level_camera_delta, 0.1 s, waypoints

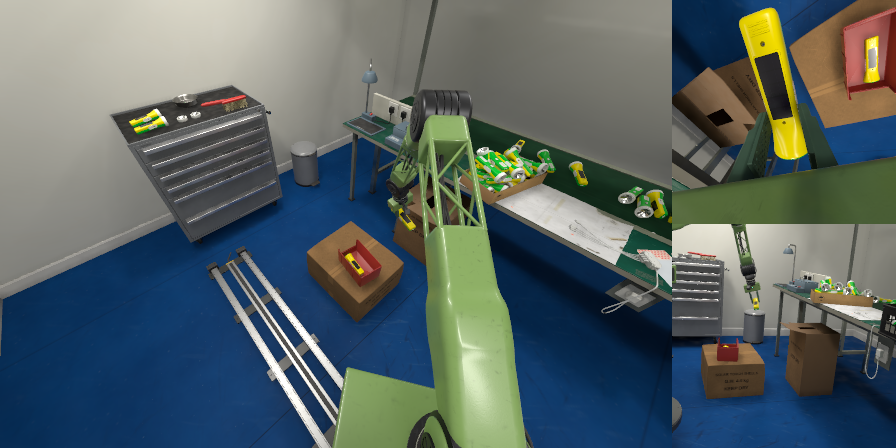R 329 905 925, 23 95 19, -85 30 -43, 35. Base. Camera 1597, 0 73 69, 100 0 0

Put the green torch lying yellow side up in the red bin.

R481519491498499503489 B500500500
